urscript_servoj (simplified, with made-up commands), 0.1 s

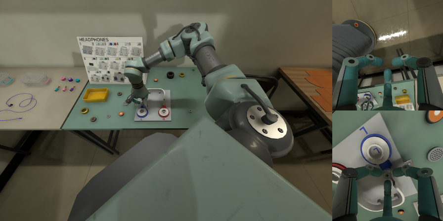R joints 94 39 -117 100 -113 77 -131, 496 -220 38, 0 0 -100, 98 -18 0, 26, tips 0 -21 132, 18 10 132, -18 11 133. L joints 74 80 -60 135 -127 128 74, 314 370 199, 0 0 -100, 42 91 0, 22, tips 0 19 133, 17 -10 132, -17 -9 133. Torso joints 360. Base. Head -41 55. Camera 79 -46 583, 42 -37 -82, -66 -75 0
right: servoj([1.6425, 0.6798, -2.0424, 1.7430, -1.9692, 1.3430, -2.2852])
right: rq_move(209)
right: set_thumb([0.000, -0.021, 0.132])
right: set_index([0.018, 0.010, 0.132])
right: set_middle([-0.018, 0.011, 0.133])
left: servoj([1.2971, 1.4013, -1.0495, 2.3480, -2.2209, 2.2270, 1.2880])
left: rq_move(215)
left: set_thumb([0.000, 0.019, 0.133])
left: set_index([0.017, -0.010, 0.132])
left: set_middle([-0.017, -0.009, 0.133])
set_torso([0.360])
set_base([0.000, 0.000, 0.0000])
set_head([-0.7184, 0.9672])

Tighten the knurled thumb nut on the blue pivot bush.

right: servoj([1.6424, 0.6798, -2.0428, 1.7422, -1.9685, 1.3431, -2.2881])
right: set_thumb([0.000, -0.020, 0.132])
left: set_thumb([0.000, 0.018, 0.133])
left: set_middle([-0.016, -0.009, 0.133])
set_base([0.000, 0.000, -0.0002])
set_head([-0.7163, 0.9672])
